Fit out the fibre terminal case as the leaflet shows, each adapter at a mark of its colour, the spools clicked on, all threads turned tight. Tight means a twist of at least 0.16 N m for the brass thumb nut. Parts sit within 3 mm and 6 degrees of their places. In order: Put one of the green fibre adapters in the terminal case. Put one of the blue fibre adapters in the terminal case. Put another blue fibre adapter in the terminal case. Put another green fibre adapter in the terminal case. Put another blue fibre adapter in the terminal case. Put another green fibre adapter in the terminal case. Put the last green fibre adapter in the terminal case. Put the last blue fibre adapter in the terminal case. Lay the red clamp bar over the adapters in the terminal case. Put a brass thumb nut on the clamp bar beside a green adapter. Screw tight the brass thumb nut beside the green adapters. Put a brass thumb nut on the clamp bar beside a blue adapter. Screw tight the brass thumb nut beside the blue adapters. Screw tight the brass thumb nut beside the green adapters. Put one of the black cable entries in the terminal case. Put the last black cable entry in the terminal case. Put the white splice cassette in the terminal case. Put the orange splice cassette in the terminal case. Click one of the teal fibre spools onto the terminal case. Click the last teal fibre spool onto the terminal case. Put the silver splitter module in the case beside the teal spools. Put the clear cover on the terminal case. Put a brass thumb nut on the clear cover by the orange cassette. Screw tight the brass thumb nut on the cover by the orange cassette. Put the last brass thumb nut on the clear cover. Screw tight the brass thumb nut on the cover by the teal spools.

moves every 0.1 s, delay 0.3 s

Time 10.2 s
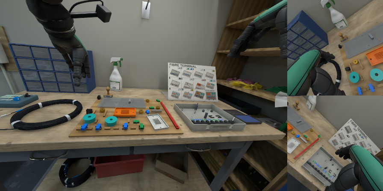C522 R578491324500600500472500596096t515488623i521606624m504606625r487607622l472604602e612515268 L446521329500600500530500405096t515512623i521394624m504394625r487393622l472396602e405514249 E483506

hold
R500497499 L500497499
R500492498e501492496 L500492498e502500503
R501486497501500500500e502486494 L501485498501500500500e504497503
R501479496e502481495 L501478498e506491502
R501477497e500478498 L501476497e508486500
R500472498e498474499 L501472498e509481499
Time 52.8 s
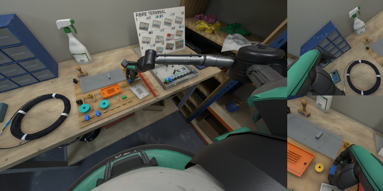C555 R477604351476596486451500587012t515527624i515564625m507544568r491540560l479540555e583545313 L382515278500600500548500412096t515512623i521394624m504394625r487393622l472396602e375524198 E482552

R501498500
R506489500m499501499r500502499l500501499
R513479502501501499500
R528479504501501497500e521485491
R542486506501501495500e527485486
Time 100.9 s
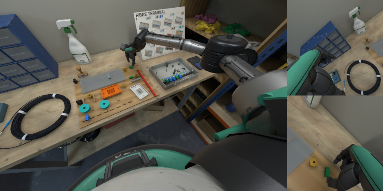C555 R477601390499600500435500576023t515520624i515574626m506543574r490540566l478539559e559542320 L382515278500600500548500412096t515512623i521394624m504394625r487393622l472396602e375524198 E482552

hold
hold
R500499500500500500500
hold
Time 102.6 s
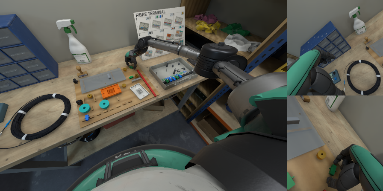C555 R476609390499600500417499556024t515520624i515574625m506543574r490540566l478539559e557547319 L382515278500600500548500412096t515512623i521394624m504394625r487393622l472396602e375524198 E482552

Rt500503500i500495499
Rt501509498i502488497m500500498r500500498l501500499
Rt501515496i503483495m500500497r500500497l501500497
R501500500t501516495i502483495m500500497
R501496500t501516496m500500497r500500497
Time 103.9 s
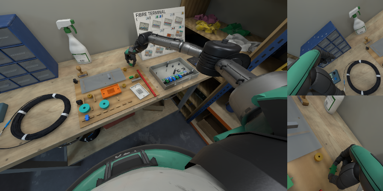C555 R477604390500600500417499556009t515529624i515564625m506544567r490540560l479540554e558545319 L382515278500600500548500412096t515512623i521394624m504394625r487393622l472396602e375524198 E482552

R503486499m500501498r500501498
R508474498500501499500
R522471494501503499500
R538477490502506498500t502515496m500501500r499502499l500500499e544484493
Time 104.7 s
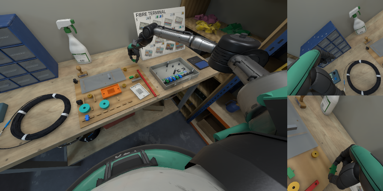C555 R485593388501600503420500560010t515529624i515564625m506545563r490542556l478541551e569539318 L382515278500600500548500412096t515512623i521394624m504394625r487393622l472396602e376524198 E482552

R553501487502509497500e540495475
R554501487503509497500
R554500487503508497500
R553500487502508497500
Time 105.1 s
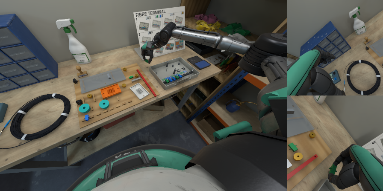C555 R504591383504600507426498568010t515529624i515564625m506545563r490543556l478541551e589536311 L382515278500600500548500412096t515512623i521394624m504394625r487393622l472396602e375524198 E482552

R552501487502508496500
R552501487502509496500
R552500488502509497500
R552502488502508497500
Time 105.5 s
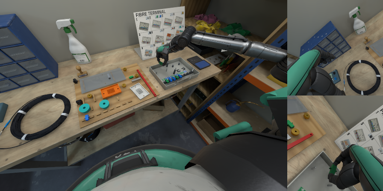C555 R527592379509599511435497576010t515529624i515564625m506545563r490543556l478541551e604535299 L382515278500600500548500412096t515512623i521394624m504394625r487393622l472396602e375524198 E482552

R550509488502508496500
R544517489501507497500
R528524493500505498500
R513526497
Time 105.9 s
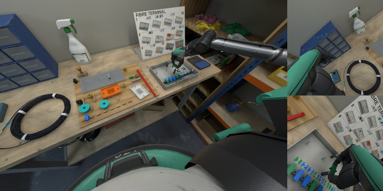C555 R552592374515598513446497584010t515529624i515564625m506545563r490543556l478541551e615533285 L382515278500600500548500412096t515512623i521394624m504394625r487393622l472396602e375524198 E482552

R504518499
hold
hold
hold
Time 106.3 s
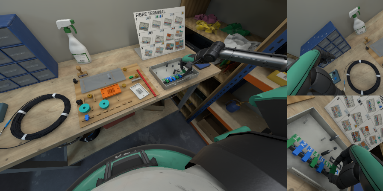C555 R565601371519597513452497588010t515529624i515564625m506545563r490543556l478541551e618532279 L382515278500600500548500412096t515512623i521394624m504394625r487393622l472396602e375524198 E482552

R500502500501500499500
R501505500501499499500
R501505500501499500500
R501503500
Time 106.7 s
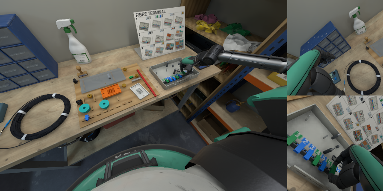C555 R565603370520597513452498588010t515529624i515564625m506545563r490543556l478541551e618532279 L382515278500600500548500412096t515512623i521394624m504394625r487393622l472396602e375524198 E482552

R500502500
R499501501
R499501501
hold
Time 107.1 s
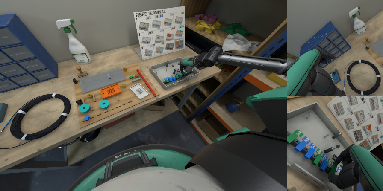C555 R565604371520597515452497588010t515529624i515564625m506545563r490543556l478541551e618533279 L382515278500600500548500412096t515512623i521394624m504394625r487393622l472396602e375524198 E482552

R500501499
R501501499499500502500
R501501499498500503500
R501500500498500504500
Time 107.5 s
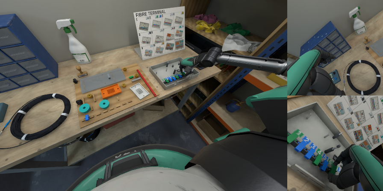C555 R565605371520597515452497588010t515529624i515564625m506545563r490543556l478541551e618533279 L382515278500600500548500412096t515512623i521394624m504394625r487393622l472396602e375524198 E482552

R501500501497500507500
R502500502496500509500
R502500502496500508500
R501500501497500506500
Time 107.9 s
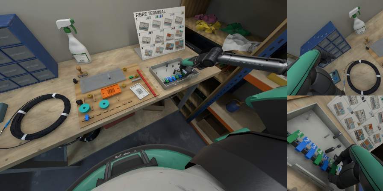C555 R565605371516598513452497588010t516529624i515564625m506545563r490543556l478541551e618533279 L382515278500600500548500412096t515512623i521394624m504394625r487393622l472396602e375524198 E482552

R501502501497500506500
R502503501497501506500
R502504501497500506500
R502504501497500506500
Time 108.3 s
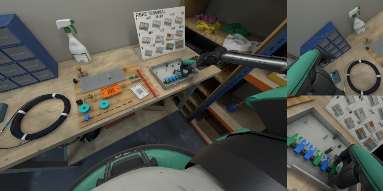C555 R565606371506600507452497588010t515529624i515564625m506545563r490543556l478541551e618533278 L382515278500600500548500412096t515512623i521394624m504394625r487393622l472396602e375524198 E482552

hold
hold
hold
Rt501508498i501493498
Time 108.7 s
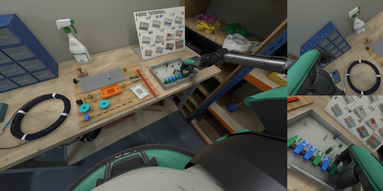C555 R566607371497600502452496588010t515529624i515564625m506545563r490543556l478541551e618533279 L382515278500600500548500412096t515512623i521394624m504394625r487393622l472396602e375524198 E482552

Rt500499500i500499500
Ri500501500
Rt500499500i500502500
Rt500499500i500502500
Rt500498500i500502500
Rt500496500i500503500
Rt500497500m500499502r500499501l500499501
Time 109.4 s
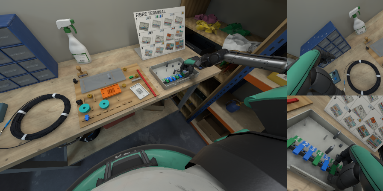C555 R566608371496600502453497588013t516527624i515566625m506545563r490543556l478541551e618533279 L382515278500600500548500412096t515512623i521394624m504394625r487393622l472396602e375524198 E482552

Ri500502500m500499505r500499502
Rm500500506r500498506l501498505
Ri500501500m500500506r500499504l501499504
R500499500t500499500m500500503r500498507
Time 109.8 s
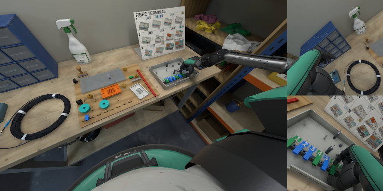C555 R566608371496600502453496588018t516524624i515569625m506545563r490543556l478541551e618533279 L382515278500600500548500412096t515512623i521394624m504394625r487393622l472396602e375524198 E482552

R500497500t500498500i500502500m500500502r500499505l500500502
R501495500m500500502
R501492500t500497500i500503500r500500502l500500502
R500489500m500500502
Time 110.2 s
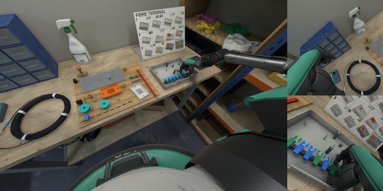C555 R566607371496600502453497588019t515524624i515571625m506544570r490540563l478540555e618533279 L382515278500600500548500412096t515512623i521394624m504394625r487393622l472396602e375524198 E482552

R498483500t500505500i500495500m500499503r500500501l501500503
R494474499t500505500i500495500
R482470499
R465474498500499500500t500504500i500495500
